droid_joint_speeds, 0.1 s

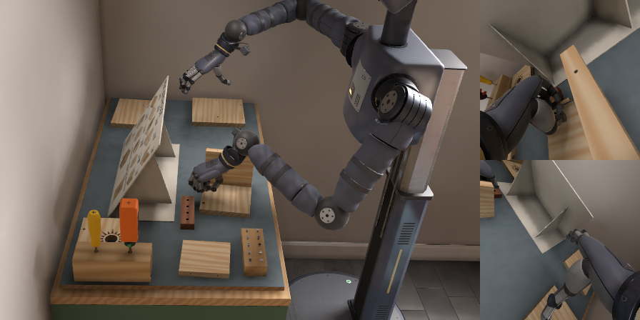R joints 92 71 -98 109 78 -48 18, 540 -300 208, 0 0 -100, 91 42 0, 96, tips 15 -36 106, 21 129 107, 4 130 108, -12 131 105, -30 124 85. L joints 25 12 -40 100 1 -80 40, 555 67 50, 4 0 -100, -100 2 -4, 0, tips 18 -39 105, 18 -57 107, 6 -44 66, -10 -42 58, -22 -41 53. Torso joints 801. Base. Camera 641 1447 1093, -11 -83 -55, -99 8 8

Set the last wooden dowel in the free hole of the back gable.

[0.00, 0.00, 0.00, 0.00, 0.00, 0.00, 0.00, 0.00, 0.000, 0.000, 0.000, 0.000, 0.000, 0.000, 0.000, 0.000, 0.000, 0.000, 0.000, 0.000, 0.000, 0.000, 0.000, 0.05, -0.02, 0.03, 0.08, 0.03, -0.13, -0.03, 1.00, -0.001, -0.009, 0.002, 0.000, 0.014, 0.004, 0.000, 0.002, -0.009, 0.000, 0.000, 0.000, 0.000, 0.000, 0.000, 0.000, 0.000, 0.000, 0.00]
